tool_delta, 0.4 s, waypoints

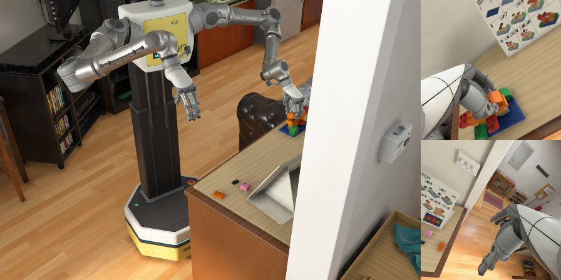R -92 731 1257, 0 100 0, 53 0 -85, 104, tips 9 -10 133, 25 112 135, 7 113 135, -11 113 131. L 386 1073 1770, 1 100 1, -72 0 69, 25, tips 15 -29 134, 26 -70 135, 8 -70 135, -12 -46 60. Base. Camera 1187, -1 57 82, 100 2 0

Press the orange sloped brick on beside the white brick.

R500500500 L499500510500500500485t502467488i497517494m499518492 B500500500
